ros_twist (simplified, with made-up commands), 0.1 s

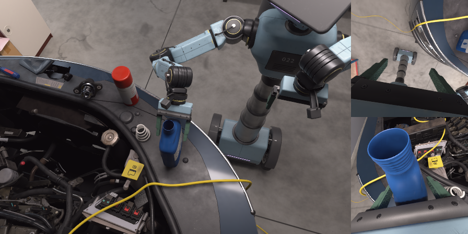R 532 -359 1323, 71 3 -71, 5 -100 0, 87. L 422 -15 1474, 0 0 -100, 0 -100 0, 110. Camera 863 -207 2163, -43 -17 -89, -28 96 -5

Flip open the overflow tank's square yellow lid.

right_twist: {linear: {x: 0.000, y: 0.000, z: 0.000}, angular: {x: 0.00, y: 0.00, z: 0.00}}
right_gripper: {position: 0.093}
left_twist: {linear: {x: 0.000, y: 0.000, z: 0.000}, angular: {x: 0.00, y: 0.00, z: 0.00}}
left_gripper: {position: 0.110}
